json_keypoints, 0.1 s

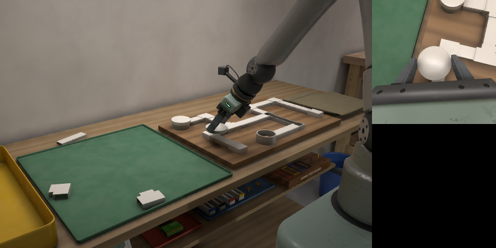R 538 -49 89, 53 18 -83, 32 -95 0, 67. Camera -166 642 477, 72 -58 -37, -63 -78 1
{"arm": {"points": [475.3, -69.7, 189.1, 524.6, -7.5, 89.2, 552.3, -89.5, 89.3]}}

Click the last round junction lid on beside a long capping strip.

{"arm": {"points": [449.2, -114.4, 188.1, 500.6, -56.8, 88.2, 524.1, -131.9, 88.0]}}
